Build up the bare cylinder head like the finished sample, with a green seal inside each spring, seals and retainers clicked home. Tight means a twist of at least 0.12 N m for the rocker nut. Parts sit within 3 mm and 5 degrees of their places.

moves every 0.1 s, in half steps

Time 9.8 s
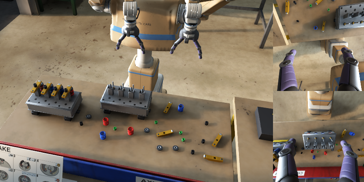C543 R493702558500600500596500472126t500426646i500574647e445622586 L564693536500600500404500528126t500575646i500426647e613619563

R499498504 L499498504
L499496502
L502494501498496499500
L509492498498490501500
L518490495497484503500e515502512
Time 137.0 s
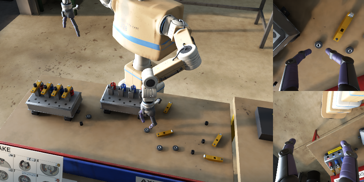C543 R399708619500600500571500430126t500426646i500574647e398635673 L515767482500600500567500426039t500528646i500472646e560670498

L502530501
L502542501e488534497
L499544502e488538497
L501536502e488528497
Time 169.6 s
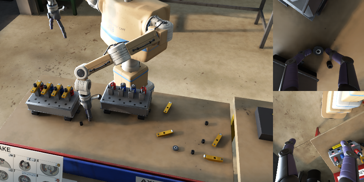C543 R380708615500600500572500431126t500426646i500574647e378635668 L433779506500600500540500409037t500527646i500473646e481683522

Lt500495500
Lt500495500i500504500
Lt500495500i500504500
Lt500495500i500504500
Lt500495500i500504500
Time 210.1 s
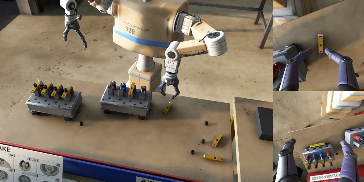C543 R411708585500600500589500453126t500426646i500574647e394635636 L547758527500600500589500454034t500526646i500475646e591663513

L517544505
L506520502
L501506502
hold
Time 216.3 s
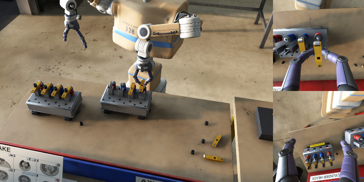C543 R411708585500600500589500453126t500426646i500574647e394635636 L509733526500600500598500479013t500514646i500484646e560645520

hold
hold
hold
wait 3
L503498503498502501500
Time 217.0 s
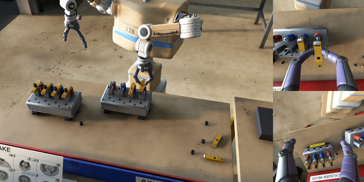C543 R411708585500600500589500453126t500426646i500574647e395635636 L510733526500600500598500479013t500514646i500484646e561645520

L504500501498504501500
L504502501498504501500
L504504501
L501508502
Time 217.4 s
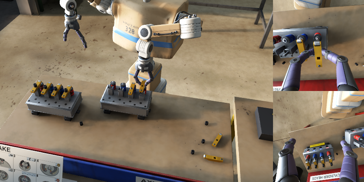C543 R411708585500600500589500453126t500426646i500574647e395635636 L510735525499600498597500477013t500514646i500484646e561646519

L501512502499500502500
L502518501
L504522501
L504522501
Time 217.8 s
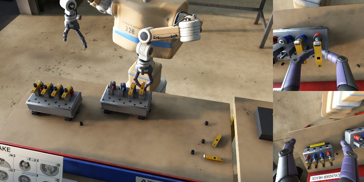C543 R411708585500600500589500453126t500426646i500574647e395635636 L510739525499600498597501477013t500514646i500484646e560648518

L503522503
L501516502
L502508501
L502504501
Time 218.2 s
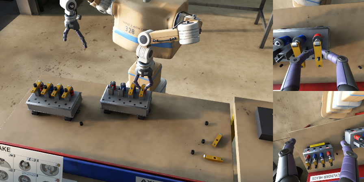C543 R411708585500600500589500453126t500426646i500574647e395635636 L510743525499600498597501477013t500514646i500484646e559651517

hold
hold
Lt500483492i500526488
Lt500494498i500509497
Lt500501500i500499500
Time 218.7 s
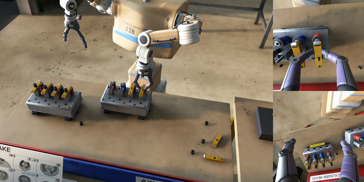C543 R411708585500600500589500453126t500426646i500574647e395635636 L510743525499600498597501477014t500514646i500484646e559651517

Lt500503500i500497500
Lt500505500i500496500
Lt500510500i500492500
Li500494500
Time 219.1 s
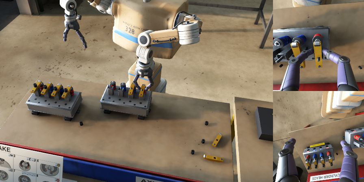C543 R411708585500600500589500453126t500426646i500574647e395635636 L510743525499600498597501477022t500519646i500480646e559651517

Lt500505500
L503494503t500501500i500499500
L504484501
L506468500
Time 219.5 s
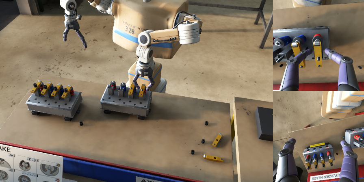C543 R411708585500600500589500453126t500426646i500574647e395635636 L510742525499600498597501477034t500526646i500475647e560650517

L519452491502500499500
L541446480505502497500
L568466465502504499500e568480500
L589492454501506498500e582496495
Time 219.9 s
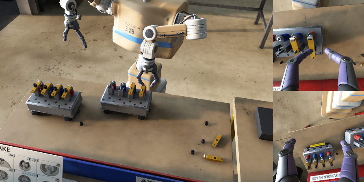C543 R411708585500600500589500453126t500426646i500574647e394635636 L515733522499600500597501476034t500526646i500475647e570645518

L599512448500508500500e589512493
L600524446500510500500
L600530446500512500500
L596532452499512498500
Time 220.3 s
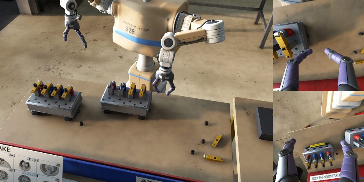C543 R411708585500600500589500453126t500426646i500574647e394635636 L538737509499600500595501468034t500526646i500475647e589650517

L594534451499512498500
L595536449498512499500
L595538449498514499500e560528514
L597538450498514499500
